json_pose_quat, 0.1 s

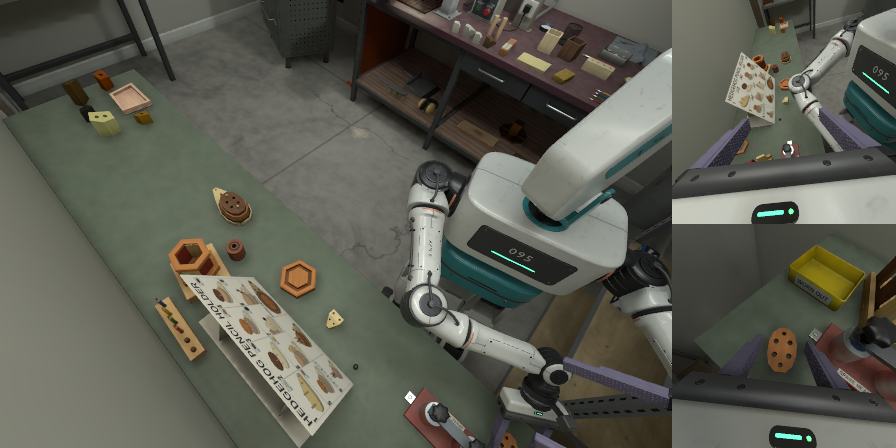R 452 216 878, 61 21 -76, 32 -95 0, 78. L 435 80 1266, -11 -79 -60, -97 21 -10, 128. Base. Camera 649 -227 1789, -50 -22 -84, -50 86 7
{"right": {"position": [0.452, 0.216, 0.878], "rotation": [0.057, -0.926, -0.152, -0.340], "gripper": 0.078}, "left": {"position": [0.435, 0.080, 1.266], "rotation": [0.319, 0.546, -0.708, 0.313], "gripper": 0.128}, "base": [0.000, 0.000, 0.000]}

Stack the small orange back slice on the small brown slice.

{"right": {"position": [0.452, 0.216, 0.869], "rotation": [0.058, -0.926, -0.152, -0.340]}}
